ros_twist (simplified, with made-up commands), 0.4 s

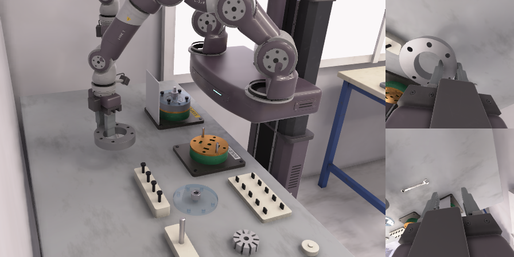R 349 -379 1053, 0 0 -100, -33 -94 0, 56. L 450 -58 944, 0 -2 -100, 39 -92 2, 30. Base. Camera 672 994 1527, -38 -79 -47, -91 41 6

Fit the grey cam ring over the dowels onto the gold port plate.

right_twist: {linear: {x: -0.001, y: 0.000, z: 0.000}, angular: {x: 0.00, y: 0.00, z: 0.00}}
right_gripper: {position: 0.056}
left_twist: {linear: {x: -0.123, y: -0.032, z: 0.047}, angular: {x: -0.02, y: -0.01, z: 2.05}}
left_gripper: {position: 0.000}
cmd_vel: {linear: {x: 0.000, y: 0.000}, angular: {z: 0.000}}
